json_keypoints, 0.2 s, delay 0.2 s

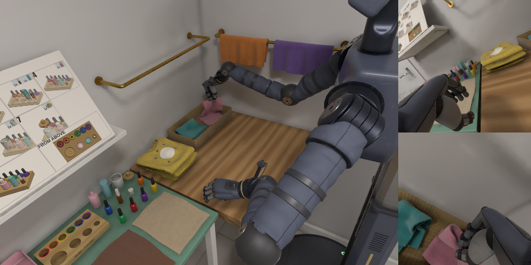R 718 -330 151, 9 0 -100, 96 -27 8, 2, tips 10 16 124, 19 28 115, 5 37 119, -12 47 122, -27 49 109. L 426 207 78, 45 -7 -89, -88 -23 -42, 32, tips 15 -24 124, 21 -70 126, 4 -70 125, -13 -71 122, -28 -73 109. Base. Camera 95 819 858, 43 -70 -58, -88 -47 -8
{"right": {"points": [708.0, -330.6, 270.8, 708.0, -327.3, 150.4, 728.8, -333.1, 152.2], "thumb": [9.9, 15.8, 124.4], "index": [18.5, 28.4, 115.0], "middle": [5.5, 36.6, 118.6], "ring": [-12.4, 46.8, 121.7], "little": [-27.5, 48.9, 108.7]}, "left": {"points": [372.1, 215.1, 185.3, 403.3, 200.9, 67.4, 448.6, 212.9, 89.3], "thumb": [15.1, -23.6, 124.2], "index": [21.3, -70.4, 125.7], "middle": [4.0, -70.2, 125.4], "ring": [-12.7, -70.8, 121.6], "little": [-27.5, -73.0, 109.2]}, "base": [0.0, 0.0, 0.000]}

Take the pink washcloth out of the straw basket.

{"right": {"points": [698.7, -331.4, 275.6, 711.9, -330.0, 155.9, 731.6, -335.0, 159.8], "thumb": [10.3, 16.5, 124.3], "index": [18.0, 26.8, 113.4], "middle": [5.5, 36.5, 118.5], "ring": [-12.4, 46.7, 121.7], "little": [-27.7, 49.4, 109.1]}, "left": {"thumb": [15.2, -22.8, 124.9], "index": [21.3, -70.7, 125.8], "middle": [4.1, -70.6, 125.8], "ring": [-12.6, -70.4, 121.4], "little": [-27.9, -72.9, 108.7]}}
